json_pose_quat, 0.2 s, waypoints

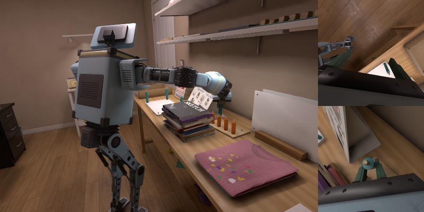R 394 -648 124, 54 22 -81, 38 -92 0, 23. L 363 295 296, 2 2 -100, 100 -2 2, 110. Base. Camera -791 -989 535, 77 56 -31, 56 -82 -7
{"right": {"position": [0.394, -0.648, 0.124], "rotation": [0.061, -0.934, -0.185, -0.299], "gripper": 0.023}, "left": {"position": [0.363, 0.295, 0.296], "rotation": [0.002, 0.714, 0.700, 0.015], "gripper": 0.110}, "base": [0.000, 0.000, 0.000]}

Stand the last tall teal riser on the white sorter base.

{"right": {"position": [0.394, -0.624, 0.167], "rotation": [0.060, -0.936, -0.177, -0.297], "gripper": 0.000}}
